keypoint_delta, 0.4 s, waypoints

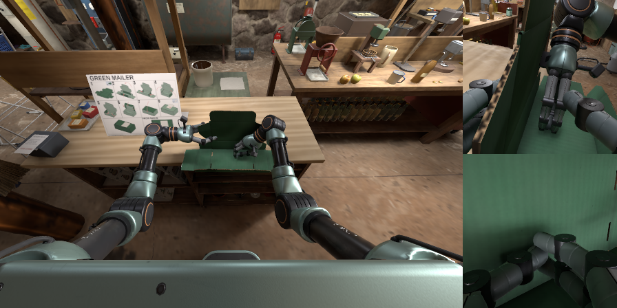R 30 608 452, -57 82 0, -82 -57 -1, 0, tips 0 -2 143, 12 3 147, -12 3 147. L -79 485 473, 98 12 13, 14 -11 -98, 42, tips 0 29 146, 12 -28 147, -12 -33 147. Base. Head 0 53. Camera 1484, 0 80 60, 100 0 0

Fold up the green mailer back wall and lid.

R500504499501501499501501499t500500500i500494497m500494497 L500502506499497510501503490t500490500i500501500m500502500
